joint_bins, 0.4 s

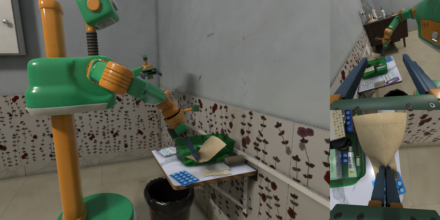R joints 69 84 -96 121 -133 52 63, 371 -312 555, 46 -7 -89, -16 -99 0, 2. L joints 56 68 -38 81 -26 93 -83, 338 159 827, -9 -98 -18, -98 11 -15, 80. Torso joints 499. Camera 71 -964 858, 28 94 -19, 96 -29 -3

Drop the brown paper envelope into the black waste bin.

148 147 152 152 165 161 107 1 128 128 128 128 128 128 128 255 128
